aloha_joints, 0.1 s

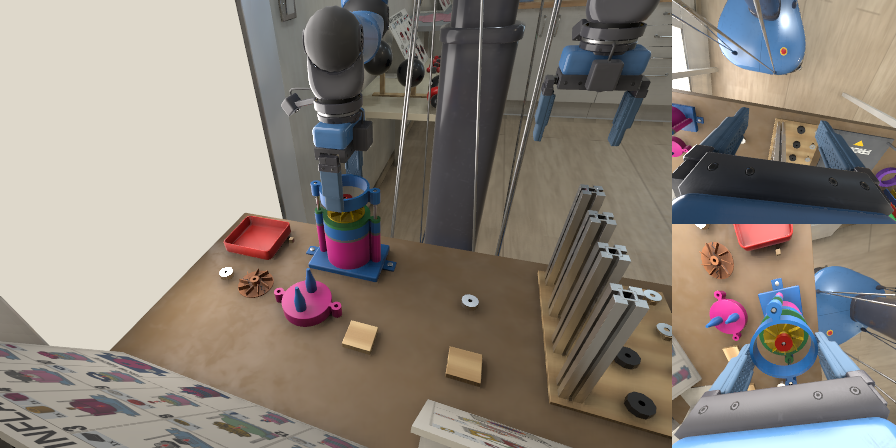R joints -10 -10 110 0 -100 -79, 368 -166 160, 0 0 -100, -100 1 0, 83. L joints -19 -35 137 0 -102 19, 213 171 215, 0 0 -100, 0 100 0, 94. Torso joints 824. Base. Camera 830 22 462, -73 -33 -60, -36 93 -8
[-0.325, -0.614, 2.391, 0.000, -1.777, 0.325, 1.00, -0.173, -0.176, 1.922, -0.002, -1.745, -1.385, 0.88, 0.824, 0.000, 0.000, 0.000]

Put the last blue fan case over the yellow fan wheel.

[-0.325, -0.614, 2.391, 0.000, -1.777, 0.325, 1.00, -0.173, -0.177, 1.907, -0.002, -1.728, -1.385, 0.85, 0.824, 0.000, 0.000, 0.000]
